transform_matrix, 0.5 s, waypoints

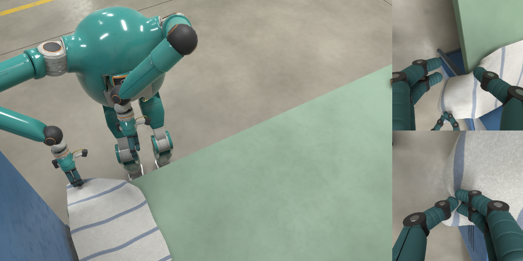R 406 -279 779, 27 7 -96, 95 13 28, 0, tips 0 -7 146, 12 4 146, -12 5 147. L 417 -37 882, 40 -4 -91, 91 -9 40, 44, tips 0 31 145, 12 -30 147, -12 -29 146. Base. Camera 1186 2 1971, -58 15 -80, 30 95 -4
right matrix: -0.141 0.951 0.274 0.406 0.989 0.127 0.069 -0.279 0.030 0.281 -0.959 0.779; gripper: 0.000; thumb: 0.000 -0.007 0.146; index: 0.012 0.004 0.146; middle: -0.012 0.005 0.147
left matrix: 0.093 0.910 0.403 0.417 0.996 -0.086 -0.036 -0.037 0.002 0.405 -0.914 0.882; gripper: 0.044; thumb: 0.000 0.031 0.145; index: 0.012 -0.030 0.147; middle: -0.012 -0.029 0.146
base: 0.000 0.000 0.000

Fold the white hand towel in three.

right matrix: -0.140 0.956 0.258 0.408 0.990 0.128 0.063 -0.273 0.028 0.264 -0.964 0.738; thumb: 0.000 0.023 0.126; index: 0.012 -0.017 0.134; middle: -0.012 -0.020 0.132
left matrix: 0.093 0.910 0.403 0.417 0.996 -0.086 -0.036 -0.037 0.003 0.404 -0.915 0.882; gripper: 0.045; thumb: 0.000 0.032 0.145; index: 0.012 -0.031 0.147; middle: -0.012 -0.030 0.146
